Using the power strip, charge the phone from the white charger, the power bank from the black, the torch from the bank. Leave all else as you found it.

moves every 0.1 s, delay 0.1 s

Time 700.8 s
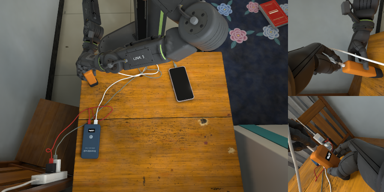C571 R442706340544519412410516459029t513518605i521559605m505561606r492536547l481535543e432699462 L443687337457588481576524440000t512460604i522451606m503462603r492465547l482465543e535606325

Rt502523494i498490498m499486495 L500503500502498502500
Rt503529491i498487497m499483494
Rt503530489i498487496 L500503500501499501500
Rt503528490
Rt503526491i498488496m500484494
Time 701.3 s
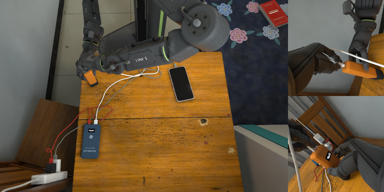C571 R442706340544519412410515459029t512519605i520559605m505561606r492536547l481535543e432699462 L444688337455588483577528442000t512460603i522451606m503462603r492465547l482465543e537609325

Rt503525492i499489497
Rt503524493m500485495
Rt502523493i499490498m499486495
Rt502521494i498491498m499487496
Rt502518495i499493498m499489496
Rt502517496m500489497
Rt502516496 L500503499
Rt502523494i498490498m500486495
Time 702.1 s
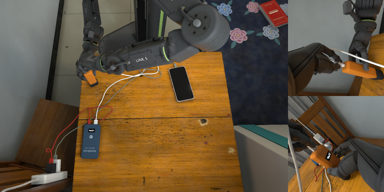C571 R442706340544519412410515459029t513518605i521559605m505561606r492536547l481535543e432699462 L444688337455588483577528442000t512460603i522451606m503462603r492465547l482465543e537609325

Rt503528491i498487497m499483494 L501503498
Rt503531489i498486496m499482493
Rt503529489
Rt503528491i498487497m499483494
Rt503527491i498488497
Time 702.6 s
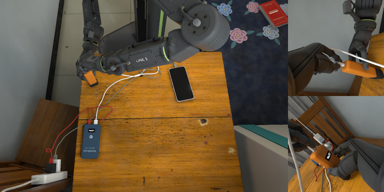C571 R442706340544519412410515459028t513519605i521559605m505561606r492536547l481535543e432699462 L444688337455588483577528442000t512459603i522450607m503462603r492465547l482465543e537608325

Rt503525492i498489497m499484494
Rt503520495i499492498m500488496l500500499 L500502500500500500500
Rt502516496i499494499m500490497 L500503500501499501500
Rt502514497i499495499m500491497 L500503499503499502500
Rt502513497 L500503499505500503500
Rt502515497i499494499m499490497 L501503498507500503500
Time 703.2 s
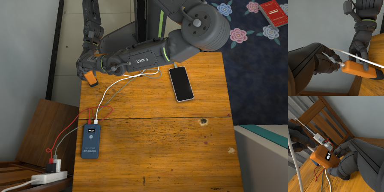C571 R442706340544519412410515459030t513518605i520559605m505561606r492536547l481535542e432699462 L444688337454587484577530443000t512459603i522450607m503462603r492465547l482465543e538609326

Rt503522494i499490498m499486496l501500501 L501503498507500503500
Rt503527491i499488497m499484494 L501503499506500503500
hold
Rt503526492
Rt503524493i498490497m500485495 L500502500
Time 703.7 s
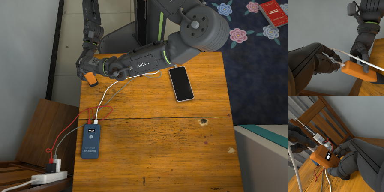C571 R442706340544519412410515459029t513518605i521559605m505561606r492537547l482535543e432699462 L444688337450586492575538446000t512458603i522450607m503462603r492465547l482465543e537609325

Rt503523493m500486495
Rt503521494i499492498m500488496
Rt503520495
L500502500500500500500
L500503500502500500500
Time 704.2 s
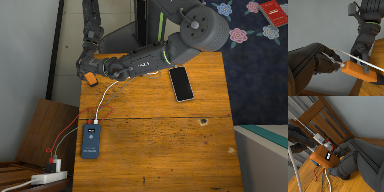C571 R442706340544519412410515459029t513518605i520559605m505561606r492537547l482535543e432699462 L444688336450586492575539446000t512458603i522450607m503462603r492465547l482465543e537609325

L500503499503500501500
L500504499504500502500
L500504499505500503500
L501504499504500502500
Rt502521494m499487496 L500504499503500502500
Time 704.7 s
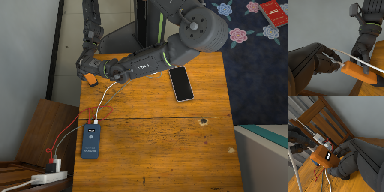C571 R442706340544519412410515459029t513518605i521559605m505561606r492537547l482535543e432699462 L444688336449586496574542448000t512458603i522450607m503462603r492465547l482465543e536610325

L500504499
hold
Rt503523493i498490497m500486495
Rt503524493
hold
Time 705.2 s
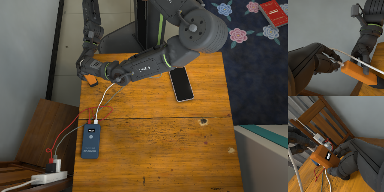C571 R442706340544519412410515459029t513518605i520559605m505561606r492537547l482535543e432699462 L444689336447585499573546449000t512457602i523450607m503462603r492465547l482465543e536610324

Rt503525492i499489497m499485494 L500503500500499499500
Rt503526492 L500503501500498499500
Rm499484494 L500503501500496499500
Rt503527491i498488497 L500503501500493500500
L500503501499491500500
Rt504526492m500485495 L500503501499490500500
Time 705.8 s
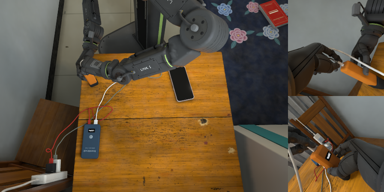C571 R442706340544519412410515459029t513518605i520559605m505561606r492537547l482535543e432699462 L444689336447585497576546453000t512457602i523450607m502462603r492465547l482465543e537611325

L500503501499490500500
Rt503525492i499489497 L501504502500492499500
Rt503522494i499490498m499487496 L501504502500494499500
Rt503521494i499491498 L501504501500496499500
Rt503519495i499492498m499488496
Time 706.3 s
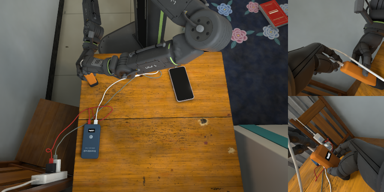C571 R442706340544519412410515459029t513518605i521559605m505561606r492537547l482535543e432699462 L445689336448585491581545462000t511456602i523450607m502462603r492465547l482465543e540613327

Rt502518495i499493498m499489496 L500503500
Rm499488496
Rt503520495i498492498m500487496
Rt504526492i498488497m500484494
Rt504531489i498486496m499482493 L500502500t503491495i495514495m502504498
Rt504530489m499482493 L500500501t502505500i497505497m503493500r500500503l501501503
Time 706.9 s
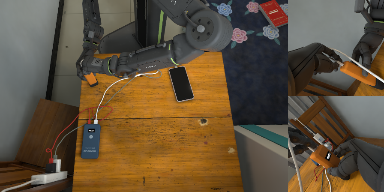C571 R442706340544519412410515459029t513518605i520559605m505561606r492537547l482535543e432699462 L445689337448585490581545463000t511455601i523449607m502462603r492465547l482465543e541613327

L500499501500501500500t501522503i498493499m501482502r500501507l501503504
Rt504529490 Lt500529503i499489499m501480502r500501505l501502506
Rt504528491i498487497m499483494 Lt499529503i499488499m501479503l500501504
Rt503525492i498489497m499486495 Lt499521501i498492499m501488500r500500502
Rt503521494i499492498m500488496 Lt500520502i499498500m500492500l500500501
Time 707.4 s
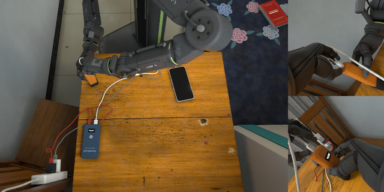C571 R442706340544519412410515459029t513518605i520558605m505561606r492537547l482535543e432699462 L445688337448585491581546463023t512474602i521437606m505440605r492466553l482467549e541613327

Rt503516496i499494499m500490497 L500500501m500495500l500500501
Rt502514497i500494499m500491497 L500497501t500502500i500501500r500500501
Rt501514497i499495499 L500495502t500496500
Rt501517496i499493499m500490497 L500495501500501500500t500495500r500501501
Rt501524493i499490497m499486495 L500496500500504500500m500501500
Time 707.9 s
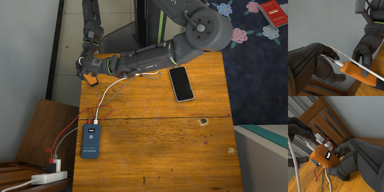C571 R442706340544519412410515459030t514518605i520559605m505561606r492537547l482535543e432699462 L445688337448585491581545463040t512488604i520437605m505434605r492466555l482467550e541613327

Rt502528490i498487496m499484494 L500497500500507500500t500498500
L500497500500509500500
Rt502530490 L500497501500510500500m500501500
Rt501531489i499486496m500484494 L500497500500510500500
Rt501530489 L500498501500509500500
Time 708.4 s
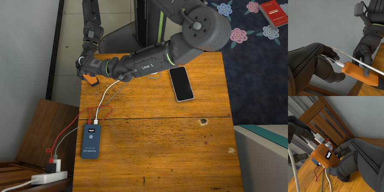C571 R442706340544519412410516459028t514518605i520559605m504560605r492537547l482535543e432699462 L444687336448585496577545455036t513485604i520437605m506436605r492467555l482467550e538610326

Rt500527491i499488497m500486495
Rt500524493i499490498m500488496
Rt499521494i499492498m500489496
Rt499519495i499493498m500490496
Rt498516496i499494499m500491497 Lm499500501
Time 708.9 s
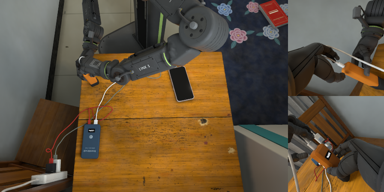C571 R442706340544519412410516459029t514518605i521559605m505560606r492537547l482535543e432699462 L444687336447585500574545450036t513485604i520437605m506436605r492467555l482467550e536608325

hold
hold
hold
Rt499519495i499492498m500489497
Rt501528491i498488497m500485495 Lm500499499
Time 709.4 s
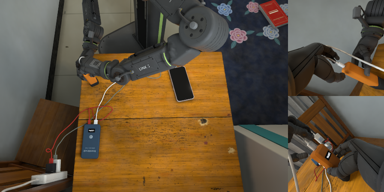C571 R442706340544519412410516459029t514518605i521559605m505560606r492537547l482535543e432699462 L444687336447585500574545450036t513485604i520437605m505437606r492467555l482467550e536608325

Rt501530490i498487496m499484494
Rt501529490 Lm501499499
Rt501528490
Rt500527491i499489497m500485495
hold
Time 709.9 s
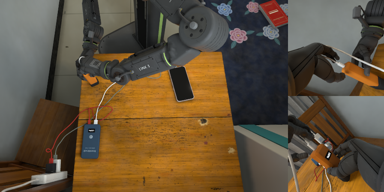C571 R442706340544519412410516459028t514518605i520559605m505560606r492537547l482535543e432699462 L444687336447585500574545450036t513485604i520437605m506437605r492467555l482467550e536609325

Rt500525492m500486495
Rt500523494i498491498m499488496 Lm500499501
Rt499519495i499493498m499489496
Rt499517496i499494499m499490497 Lm499499501
Rt499516496m500491497
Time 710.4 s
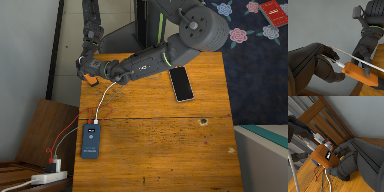C571 R442706340544519412410516459029t513518605i521559605m505560606r492537547l482535543e432699462 L444687336447585500574545450036t513485604i520437605m506436606r492467555l482467550e536609325

Rt500520495i499493499m500489497 Lm499500500
Rt500523494i499491498m500488496
Rt500524492i499490497m499487495 Lm500500499
Rt500523493
Rt500522494i498491498
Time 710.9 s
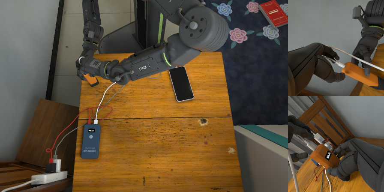C571 R442706340544519412410516459029t513518605i521559605m505560606r492537547l482535543e432699462 L444687336447585500574545450036t513485604i520437605m505437605r492467555l482467550e536609325

Rt500526492i498490497m500486495
Rt501528491i498489497m500485495
Rm500486495
Rt501527491
Lm501499500
Rt500526492
hold
Lm500499501
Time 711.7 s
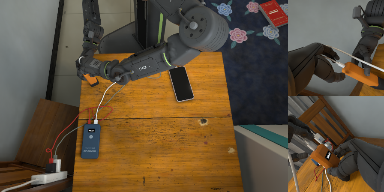C571 R442706340544519412410516459029t513518605i520558605m505560606r492537547l482535543e432699462 L444687336447585500574545450036t513485604i520437605m506436605r492467555l482467550e536609325

Rt500524493i499491498m499487496
Rt500523493m499488496
Rt500522494 Lm499500500
Rt500521494i499492498m500488496 L501499501500501500500
L502499502500502500500
L503498504500503500500
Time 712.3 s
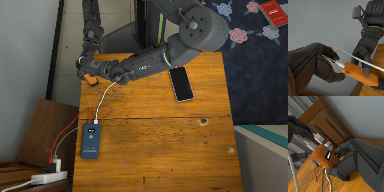C571 R442706340544519412410516459029t513518605i520559605m505560606r492537547l482535543e432699462 L444687336447585500574545450036t513485604i520437605m505436606r492467555l482467550e536608325

L505498506500505500500
Rt500523494i499491498 L506498507500506500500m500500499
L507498508500507500500
L507497508500507500500
L508497508500507500500
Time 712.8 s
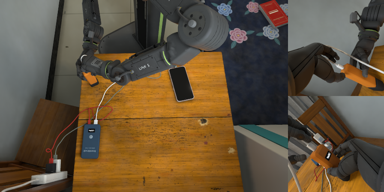C571 R442706340544519412410516459029t513518605i521558605m505560606r492537547l482535543e432699462 L446687338448585503570545445036t513485604i520437605m505437605r492467555l482467550e535607325

L508497507500507500500
Rt501521494i499493498 L509498506500507500500
Rm499489496 L509498503500507500500m500499501
Rt502520495 L509498499500506500500
Rt502523493i499492498m499488496 L509498497
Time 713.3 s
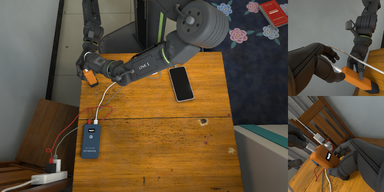C571 R442706340544519412410516459029t512517605i521558605m505560606r492537547l482535543e432699462 L449686340448585508565545439036t513485604i520437605m505437605r492467555l482467550e534604325

Rt503526492i498491498m500486495 L508498496500503500500
Rt503527492i498490498 L506499496500502500500
L505499496
Rt503526492m499486495
Rt503523493i499491498m499487496 L502499499
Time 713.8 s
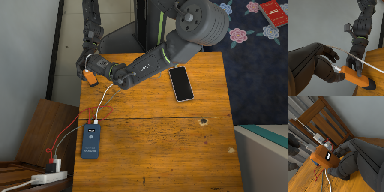C571 R442707340544519412410516459029t512518605i520558605m506560606r492537547l482535543e432699462 L452686339449585511562545436036t513485604i520437605m505436606r492467555l482467550e533602325

Rt502521494i499493498m499489496
Rt502520495 Lm501500499
Rt502519495i499494498
hold
Rt502522494i499492498
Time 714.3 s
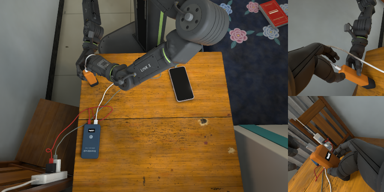C571 R442706340544519412410516459029t512517605i520558605m505560606r492537547l482535543e432699462 L453686338449585511562545436036t513485604i520437605m506436605r492467555l482467550e533602325

Rm499488496 Lm499500500
Rt503528491i498489498m499485495 L502500500500501500500
Rt503530490i498488497m499484494 L504501497
L506501494500502500500
Rt503528491m500485495 L508502492500503500500
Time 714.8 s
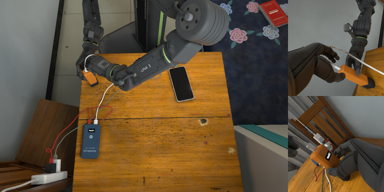C571 R442706340544519412410515459029t513518605i520558605m505560606r492537547l482535543e432699462 L453686338449585511561545435036t513485604i520437605m505436605r492467555l482467550e533602325

Rt503526492i499490497m500486495 L509502489499503500500
Rt503524493m500487496 L510501487499503500500
Rt502522494i499492498m499488496 L510500486500503500500
Rt502521494 L509500485
Ri499493498m499489496 L509500486500502500500
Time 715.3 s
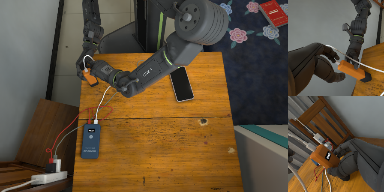C571 R442706340544519412410516459029t513518605i520558605m505560606r492537547l482535543e432699462 L456687333449585513559545433036t513485604i520437605m505436605r492467555l482467550e533601325

L508500487
L507499489500502500500
Rt502525492i499489497m500486495 L506499491
Rt503528490i498488497m500485494 L504500494
Rt503529490m500484494
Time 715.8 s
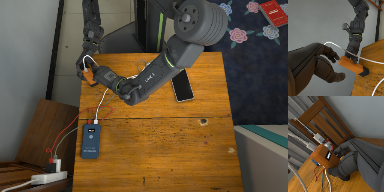C571 R442706340544519412410515459029t513518605i520559605m505560606r492537547l482535543e432699462 L459687328449585515557546432036t513485604i520437605m505436605r492467555l482467550e532601325

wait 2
Rt502526491m499485495
Rt502524493i499490498m499487496
Rt502522494i499491498m499488496
Rm499487496 Lt500503501i499495501m500505498
Lt500511501i497487501m499517489
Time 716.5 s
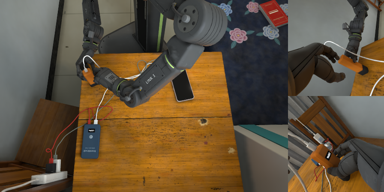C571 R442706340544519412410515459029t513518605i520559605m505561606r492537547l482535543e432699462 L460687327449585515557546431036t513485604i520436605m505437605r492467555l482467550e532601324

Lt500520500i495480500m499525472
Lt500521498i495480498m500520465
Lt500515498i496488497m501509472
hold
Lm501500494
